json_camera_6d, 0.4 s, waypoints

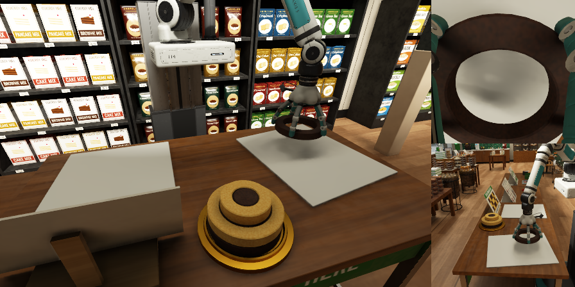R 317 -73 796, 1 87 49, 96 13 -26, 158, tips 0 -94 143, 87 -29 145, 54 74 145, -55 76 144, -88 -29 145. Base. Camera 431, -1 -87 -48
{"arm": {"position": [0.317, -0.073, 0.796], "rotation": [0.290, -0.471, 0.833, 0.957, 0.129, -0.259], "gripper": 0.158, "thumb": [0.000, -0.094, 0.143], "index": [0.087, -0.029, 0.145], "middle": [0.054, 0.074, 0.145], "ring": [-0.055, 0.076, 0.144], "little": [-0.088, -0.029, 0.145]}, "base": [0.000, 0.000, 0.000]}

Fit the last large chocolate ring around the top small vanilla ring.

{"arm": {"position": [0.264, -0.053, 0.715], "rotation": [0.290, -0.467, 0.835, 0.957, 0.133, -0.258], "gripper": 0.156, "thumb": [0.000, -0.091, 0.145], "index": [0.082, -0.026, 0.147], "middle": [0.049, 0.069, 0.148], "ring": [-0.051, 0.070, 0.147], "little": [-0.082, -0.026, 0.148]}, "base": [0.000, 0.000, 0.000]}
